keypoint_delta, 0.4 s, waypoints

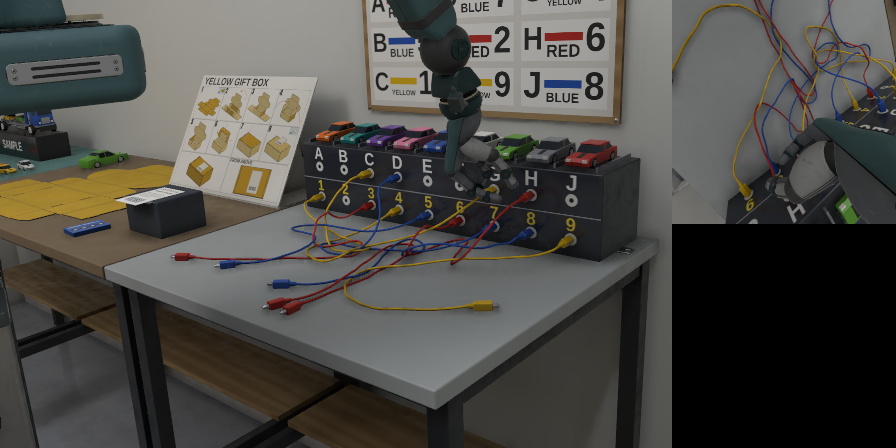R 241 289 1113, 72 67 -20, -51 70 49, 12, tips 15 28 124, 15 66 125, 7 43 69. Base. Camera 407, -2 28 96, 100 7 0

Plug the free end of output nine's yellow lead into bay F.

R480501463473505458495494469t500500500i500500500m499500504 B500500500
